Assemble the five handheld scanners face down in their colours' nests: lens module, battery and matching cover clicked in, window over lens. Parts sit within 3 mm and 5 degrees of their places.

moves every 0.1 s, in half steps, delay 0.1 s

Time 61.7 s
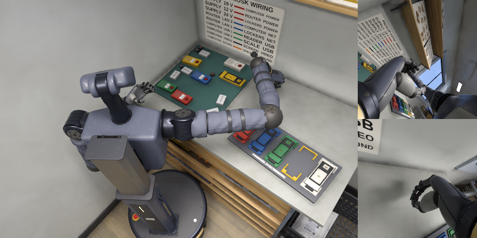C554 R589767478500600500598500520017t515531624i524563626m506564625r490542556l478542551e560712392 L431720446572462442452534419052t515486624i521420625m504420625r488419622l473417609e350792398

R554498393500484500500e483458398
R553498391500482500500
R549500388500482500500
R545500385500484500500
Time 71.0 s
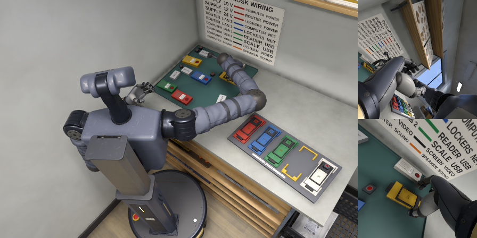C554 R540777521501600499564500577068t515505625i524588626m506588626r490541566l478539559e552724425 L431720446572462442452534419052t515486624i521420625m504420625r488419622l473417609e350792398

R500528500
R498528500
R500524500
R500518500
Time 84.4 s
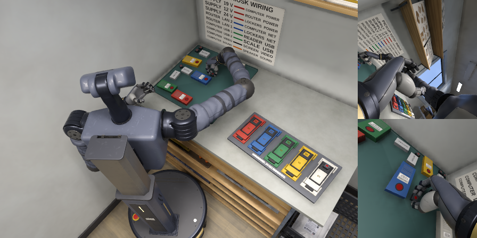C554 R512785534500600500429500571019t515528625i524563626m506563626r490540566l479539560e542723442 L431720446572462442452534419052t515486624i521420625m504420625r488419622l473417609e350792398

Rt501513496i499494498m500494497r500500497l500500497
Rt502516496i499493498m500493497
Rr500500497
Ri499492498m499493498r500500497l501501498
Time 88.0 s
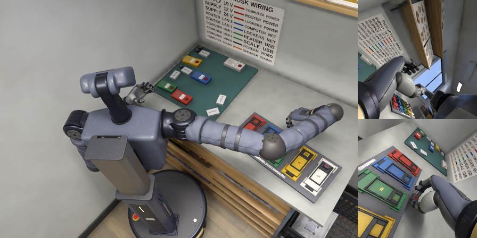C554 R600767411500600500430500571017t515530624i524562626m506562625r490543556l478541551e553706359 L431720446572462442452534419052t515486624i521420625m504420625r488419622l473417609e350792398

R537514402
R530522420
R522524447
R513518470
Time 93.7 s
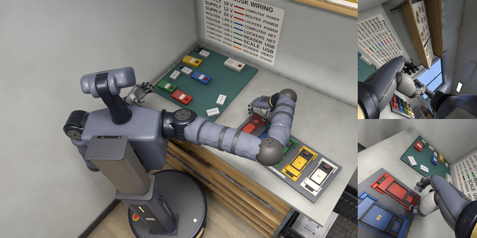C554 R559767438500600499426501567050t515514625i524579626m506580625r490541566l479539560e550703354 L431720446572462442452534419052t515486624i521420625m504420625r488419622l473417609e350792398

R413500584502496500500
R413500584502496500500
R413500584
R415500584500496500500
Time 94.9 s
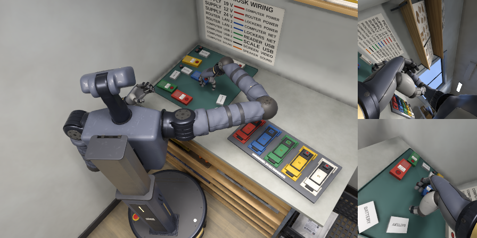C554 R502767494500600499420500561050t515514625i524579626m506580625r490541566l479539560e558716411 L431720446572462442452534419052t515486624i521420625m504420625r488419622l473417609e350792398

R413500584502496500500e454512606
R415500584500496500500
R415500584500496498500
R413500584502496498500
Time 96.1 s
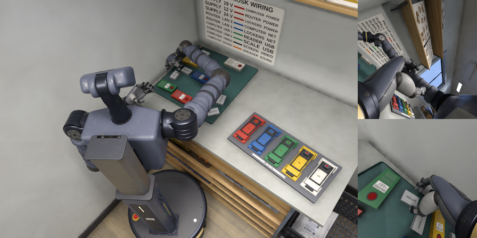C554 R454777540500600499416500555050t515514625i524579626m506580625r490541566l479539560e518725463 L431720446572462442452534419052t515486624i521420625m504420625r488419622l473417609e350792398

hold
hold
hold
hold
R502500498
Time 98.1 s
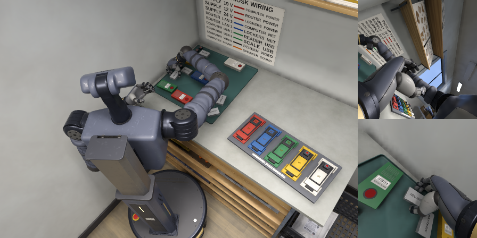C554 R454785540500600500416500555050t515514625i524579626m506580625r490541566l479539560e517730462 L431720446572462442452534419052t515486624i521420625m504420625r488419622l473417609e350792398

Rt500512500i500489500m500488500
Rt500507499i499497499m500497499r500500499
Rt500502500i500497500m500498500r500499500
Rt500505499i499496499m500497499
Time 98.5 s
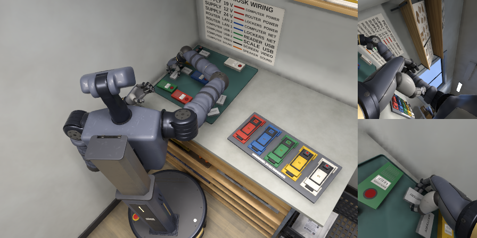C554 R454785540500600500416500555038t515520624i524574625m506574625r490541566l479539560e517730462 L431720446572462442452534419052t515486624i521420625m504420625r488419622l473417609e350792398

Rt500513498i499490499m500491499r500500498l500501498
Rt501522495i499487498m500488497r500500497l501500497
Rt502524494
Rt502525493i499488497m499489496r500500497l501501497
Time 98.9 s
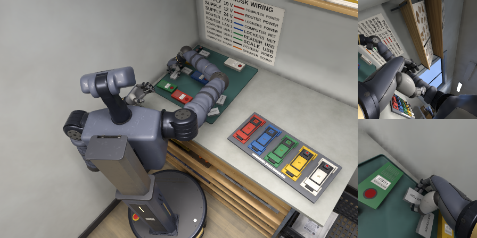C554 R454785540500600500416500555034t515521624i524571626m507571625r490540563l479539557e517730462 L431720446572462442452534419052t515486624i521420625m504420625r488419622l473417609e350792398

Rr500500497l501500498
Ri498487497l500500498
Rr500500497l500500498
hold
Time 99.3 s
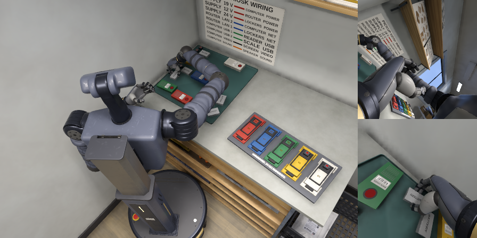C554 R454785540500600500416500555034t515522624i523571626m506571625r490540561l479539555e517730462 L431720446572462442452534419052t515486624i521420625m504420625r488419622l473417609e350792398

R500496500i499487497r500501497l500501498
R500478500
R503456496
R510434487r499501498l500501498
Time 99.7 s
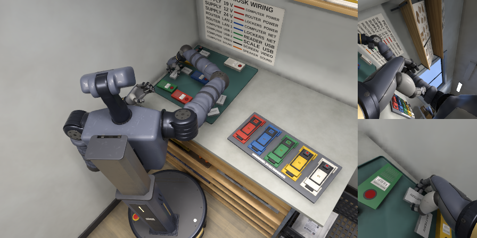C554 R454780540500600500416500555034t515522624i524571626m506571625r491541558l479540552e518728462 L431720446572462442452534419052t515486624i521420625m504420625r488419622l473417609e350792398

R522424475e539458484
R539438455500502500500
R556462438r500502499
R570482421500502500500
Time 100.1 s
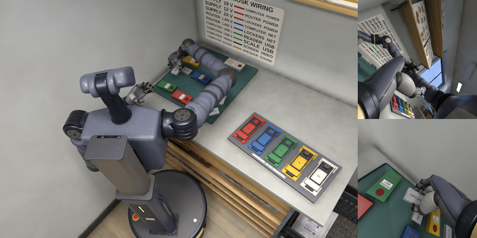C554 R461768533500600500417500556034t515522624i524571626m506571625r490541556l478541551e526721458 L431720446572462442452534419052t515486624i521420625m504420625r488419622l473417609e350792398

R580494411500504500500
R585500407498504502500
R585500407498504502500
R583502405498504500500e564484396
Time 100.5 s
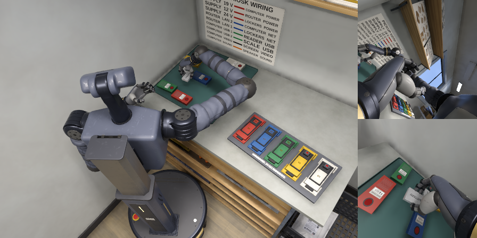C554 R478766514500600501418499558034t515522624i524571626m506571625r490543556l478541551e544721441 L431720446572462442452534419052t515486624i521420625m504420625r488419622l473417609e350792398

R583500405498504500500
R583500407
R585502407498504500500
R585500407
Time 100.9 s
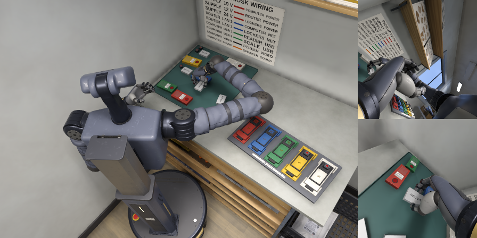C554 R496767493500600501420500560034t515522624i524571626m506571625r490543556l478541551e556717416 L431720446572462442452534419052t515486624i521420625m504420625r488419622l473417609e350792398

R585500405498504500500
R583500405
R583500407500504500500
R585500407500504500500
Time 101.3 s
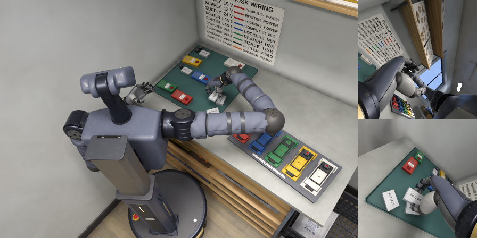C554 R514766473500600501422500563034t515522624i524571626m506571625r490543556l478541551e560711389 L431720446572462442452534419052t515486624i521420625m504420625r488419622l473417609e350792398

R585500407498504500500e476470389
R585500407498504502500e470482401
R585500407498504502500
R585500407498504500500
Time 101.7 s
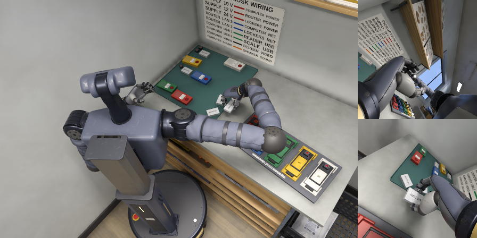C554 R532766452500600501424499565034t515522624i524571626m506571625r490543556l478541551e555704364 L431720446572462442452534419052t515486624i521420625m504420625r488419622l473417609e350792398

R583500407498504500500
R582500409500504500500
R583500407
R585500407498504500500
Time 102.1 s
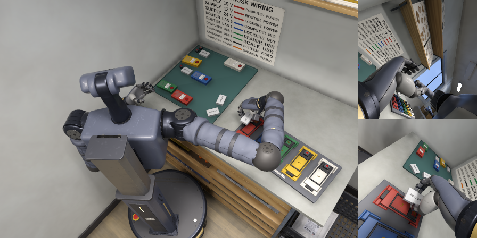C554 R553767429499600501426499568034t515522624i524571626m506571625r490543556l478541551e544702344 L431720446572462442452534419052t515486624i521420625m504420625r488419622l473417609e350791398

R584500409
R582500409498504498500
R583500407498504498500
R585500407498504500500
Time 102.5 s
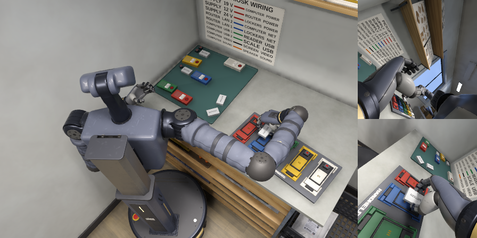C554 R571767409500600501429500570034t515522624i524571626m506571625r490543556l478541551e539702338 L431720446572462442452534419052t515486624i521420625m504420625r488419622l473417609e350791398

R585500407498504500500
R584502409498504500500
R580504413498504500500
R570514423
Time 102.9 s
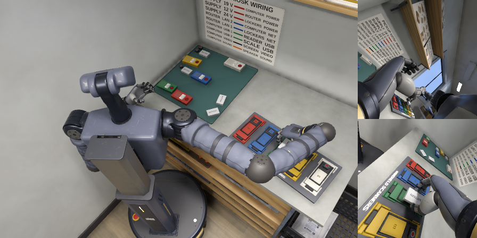C554 R587767391499600501431499572034t515522624i524571626m506571625r490543556l478541551e540704338 L431720446572462442452534419052t515486624i521420625m504420625r488419622l473417609e350791398

R558522438498502498500
R540522459
R524518477
R512510490
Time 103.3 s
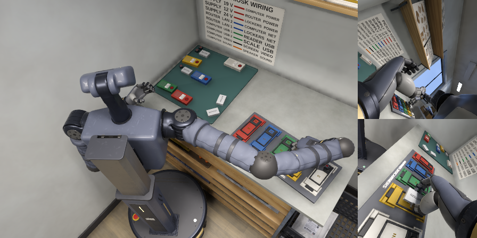C554 R597771379500600501432499573034t515522624i524571626m506571625r490543556l478541551e544707343 L431720446572462442452534419052t515486624i521420625m504420625r488419622l473417609e350791398

R505502497498502500500
hold
hold
hold
hold
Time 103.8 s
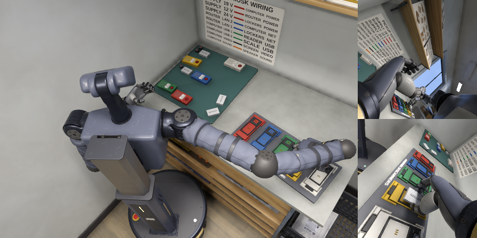C554 R598772378500600500432500573034t515522624i524571626m506571625r490543556l478541551e545708344 L431720446572462442452534419052t515486624i521420625m504420625r488419622l473417609e350791398

R498500502
Rt503523494m500488496
R498498500
hold
hold
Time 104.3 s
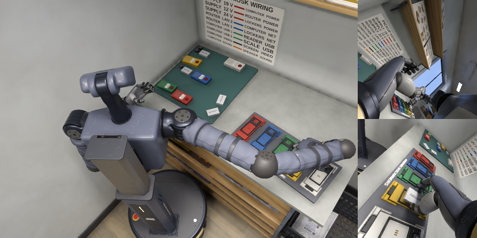C554 R598772378500600500432500574034t516522624i524571626m506571625r490543556l478541551e544708344 L431720446572462442452534419052t515486624i521420625m504420625r488419622l473417609e350791398

R500508500500498500500
R500518500
R500520502500498500500
R500516500
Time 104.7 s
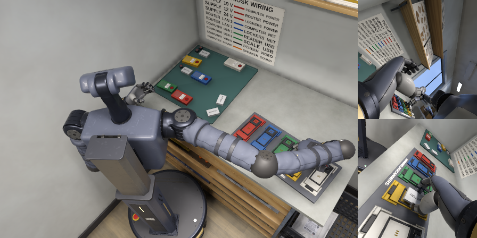C554 R598774378500600500432500573034t516522624i524571626m506571625r490543556l478541551e545709344 L431720446572462442452534419052t515486624i521420625m504420625r488419622l473417609e350791398

R498512500
R498508500
R500508500
R500508500
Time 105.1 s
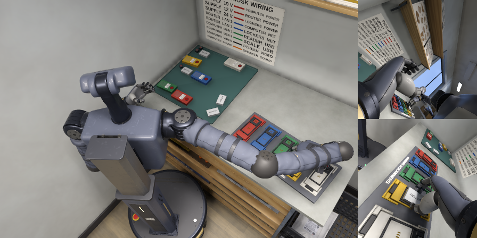C554 R598777378500600500431500573034t516522624i524571626m506571625r490543556l478541551e545711345 L431720446572462442452534419052t515486624i521420625m504420625r488419622l473417609e350791398

hold
R500502500
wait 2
R500500500t500512498i499494499m500494499
R500498500t500501500i500499500m500499500
Rt500499500i500502500m500502500
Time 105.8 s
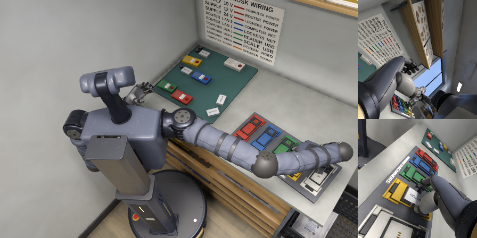C554 R598778378500600500431500573035t516521625i524571626m506571625r490543556l478541551e545711345 L431720446572462442452534419052t515486624i521420625m504420625r488419622l473417609e350791398

R500498500t500498500i500503500m500503500
Rt500497500i500504500m500504500
R500496500t500496500i500505500m500504500r500499502l500499501
R500484500t500498500i500503500r500496503l500498505
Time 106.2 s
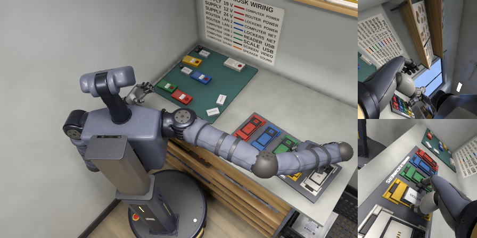C554 R598778378500600500431500573042t516518625i524575626m506575625r490543556l478541551e545711345 L431720446572462442452534419052t515486624i521420625m504420625r488419622l473417609e350791398

R498474502r500498506
R488478512504500503500r500499504
R480490523507500505500r500500503
R480498527507500507500r500501504l501500502
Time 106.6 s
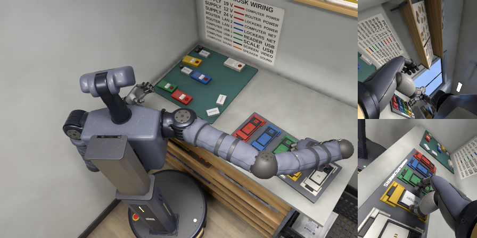C554 R596773381498600503431497572045t515516625i524577626m506577625r490540561l478539556e544710344 L431720446572462442452534419052t515486624i521420625m504420625r488419622l473417609e350791398

R483502522505500507500
R490508513
R497512504r500500502l500500502
R500516500
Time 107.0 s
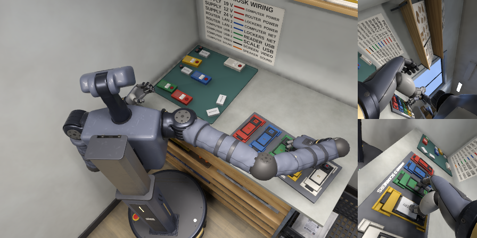C554 R594775384495600505431493572045t515516625i524577626m506577625r490541565l479539557e544711343 L431720446572462442452534419052t515486624i521420625m504420625r488419622l473417609e350791398

R500520500t499500500r500499501l500500502
R500528500
R502534500t500501500e501506504
R504534499t500502500
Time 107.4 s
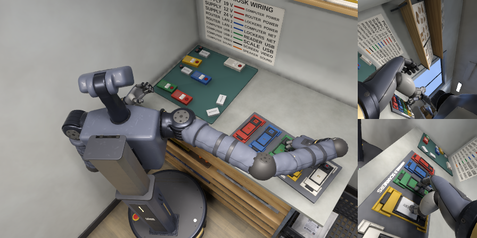C554 R593775384497600504431495573047t515515624i524577626m506577625r490540566l478539560e544711343 L430720446572462442453534419052t515486624i521420625m504420625r488419622l473417609e350791398

R504534499
Rt501503501
hold
R504528499
R502508500500500502500
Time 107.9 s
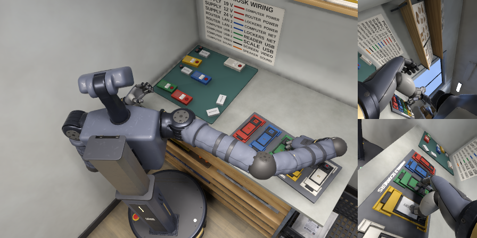C554 R593776384498600503431497573046t515516623i524577626m506577625r490540566l478539560e544710344 L430720446572462442453534419052t515486624i521420625m504420625r488419622l473417609e350792398

R501484506496500497500t501500502i500502500m500502500
R495458519498504498500t500498501
R486440536500508498500t500497500m500502500
R481458562500512500500
